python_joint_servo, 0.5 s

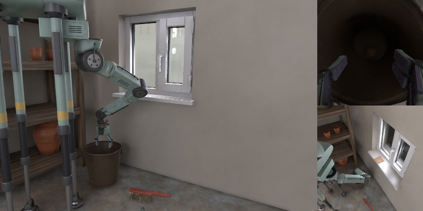R joints -23 68 -129 101 -134 56 84, 302 404 287, 3 16 -99, 89 -45 -4, 90. Torso joints 464. Camera 236 -1192 873, 28 94 -18, 96 -28 2
arm.servo_j([-0.408, 1.182, -2.248, 1.763, -2.333, 0.984, 1.467])
arm.gripper.move(0.090)
torso.move(0.464)

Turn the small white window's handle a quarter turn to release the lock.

arm.servo_j([-0.259, 1.373, -2.175, 2.103, -2.438, 1.140, 1.598])
torso.move(0.463)
